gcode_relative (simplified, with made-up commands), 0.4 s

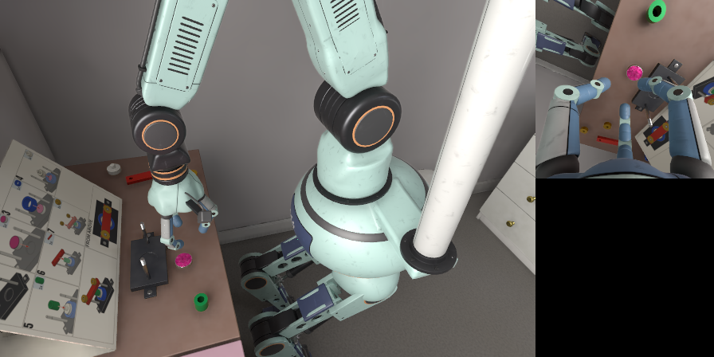R 288 42 94, -5 0 -100, 100 1 -5, 44, tips 0 -32 147, 26 15 146, -25 15 146. Base. Camera 247 471 610, -20 -72 -67, -97 22 5

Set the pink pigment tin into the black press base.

G91 G1 X6.2 Y13.7 Z-38.7 A-0.2 B-2.0 C2.6 S46.0
